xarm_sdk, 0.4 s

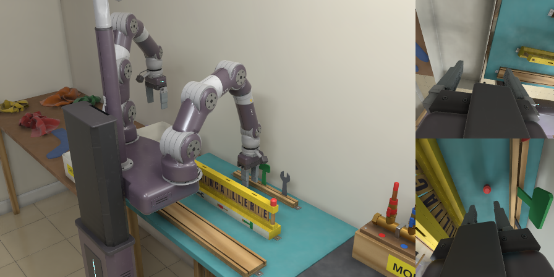R 433 -126 924, -1 0 -100, 100 0 -1, 41. L 334 348 1150, 0 0 -100, 0 -100 0, 94. Base. Camera -705 -1256 1860, 58 70 -42, 76 -64 -2
right.set_servo_cartesian([432.6, -126.4, 923.8, -179.6, 0.2, 90.3])
right.set_gripper_position(368)
left.set_servo_cartesian([333.6, 348.1, 1149.7, 179.9, 0.0, 0.0])
left.set_gripper_position(850)
base.move(0.0, 0.0, 0.0)

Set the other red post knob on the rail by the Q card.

right.set_servo_cartesian([444.5, -101.2, 889.1, -180.0, -0.3, 90.3])
left.set_servo_cartesian([333.6, 348.3, 1149.5, 179.9, 0.0, 0.0])
